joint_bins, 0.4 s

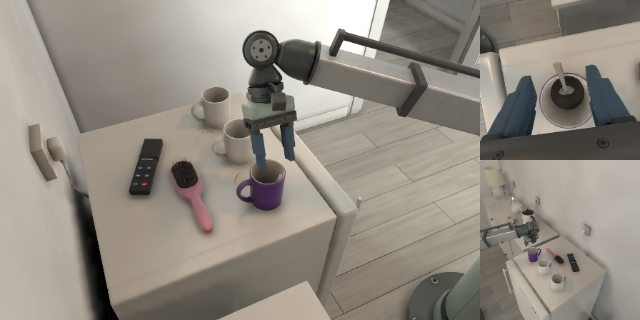R joints 30 104 166 171 27 -114 69, 762 -305 1009, 4 46 -89, 100 -2 3, 54. Camera 1047 181 1563, -28 -65 -71, -92 40 -1

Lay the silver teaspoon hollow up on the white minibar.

125 121 125 125 121 133 128 65
